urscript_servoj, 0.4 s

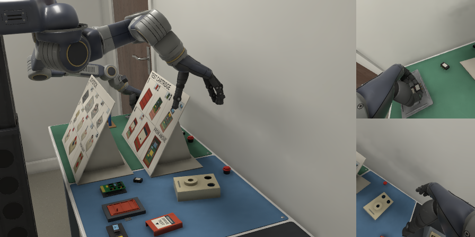R joints -28 96 77 124 -65 -101 -92, 392 -331 322, 0 0 -100, 100 0 0, 96, tips 15 -12 123, 21 106 124, 4 106 125, -13 107 122, -28 104 102. L joints 94 55 -97 74 77 -38 -9, 460 476 36, 7 -22 -97, -98 -20 -2, 13, tips 15 -28 124, 15 -67 125, 7 -45 64, -10 -43 57, -22 -42 51. Torso joints 651. Base. Camera -39 -1336 666, 33 88 -34, 93 -36 -4
servoj([-0.4825, 1.6709, 1.3453, 2.1630, -1.1300, -1.7541, -1.6006]) # right
rq_move(0) # right
set_thumb([0.015, -0.012, 0.123]) # right
set_index([0.021, 0.106, 0.124]) # right
set_middle([0.004, 0.106, 0.125]) # right
set_ring([-0.013, 0.107, 0.122]) # right
set_little([-0.028, 0.104, 0.102]) # right
servoj([1.6427, 0.9657, -1.6934, 1.2833, 1.3438, -0.6626, -0.1626]) # left
rq_move(222) # left
set_thumb([0.015, -0.028, 0.124]) # left
set_index([0.015, -0.067, 0.125]) # left
set_middle([0.007, -0.045, 0.064]) # left
set_ring([-0.010, -0.043, 0.057]) # left
set_little([-0.022, -0.042, 0.051]) # left
set_torso([0.651])
set_base([0.000, 0.000, 0.0000])

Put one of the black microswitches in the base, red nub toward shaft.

servoj([1.6401, 0.9598, -1.6958, 1.2737, 1.3462, -0.6563, -0.1709]) # left
rq_move(255) # left
set_thumb([0.015, -0.033, 0.123]) # left
set_index([0.016, -0.061, 0.124]) # left
set_ring([-0.010, -0.042, 0.057]) # left
set_little([-0.021, -0.042, 0.051]) # left
set_base([0.000, 0.000, -0.0002])
